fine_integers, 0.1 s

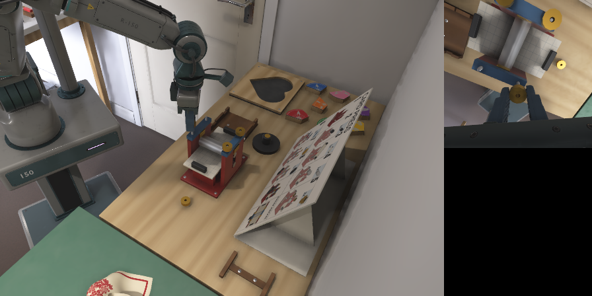R 397 336 181, 0 -1 -100, 80 -60 0, 24. Base. Camera 963 11 753, -56 42 -71, 58 82 3
39740,33592,18124,28070,13992,-119,2433,0,0,0

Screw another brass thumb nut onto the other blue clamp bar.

39926,33735,17310,28073,13980,-87,0,-1,1,2
